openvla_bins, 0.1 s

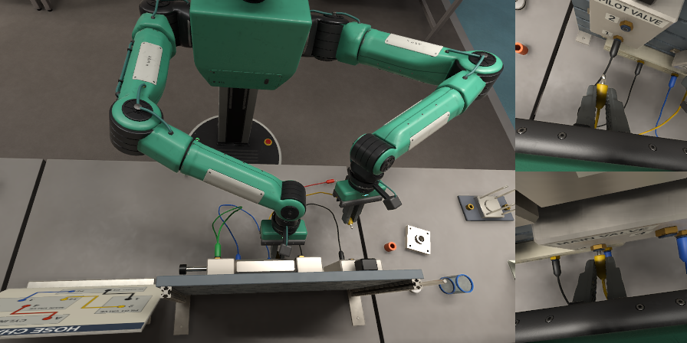R 54 229 787, -10 78 61, -99 -2 -13, 13. L 242 121 761, -3 76 64, -97 14 -21, 13. Base. Camera 939, 13 -44 -89

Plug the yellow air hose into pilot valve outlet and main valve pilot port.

128 132 127 126 128 128 0 128 128 128 128 128 128 1 128 128 128
